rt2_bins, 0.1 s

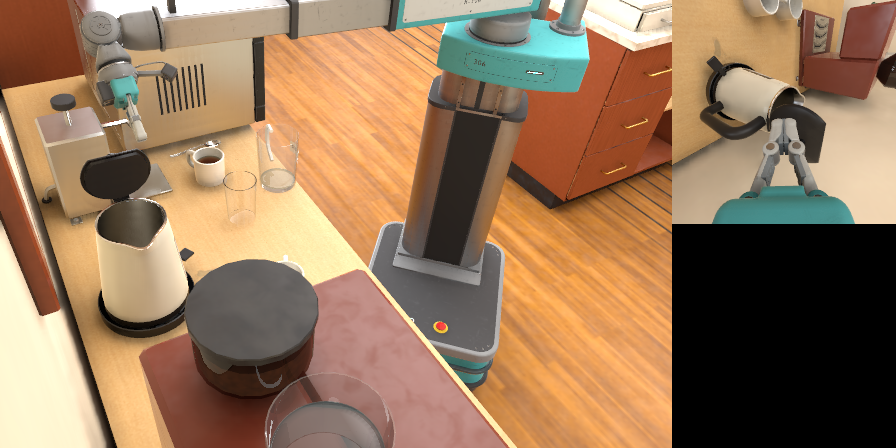R 737 -591 300, 52 57 -64, 43 47 77, 0. Camera 1533 -55 908, -74 -15 -66, -26 96 6

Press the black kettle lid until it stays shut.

0 140 133 128 128 127 125 255
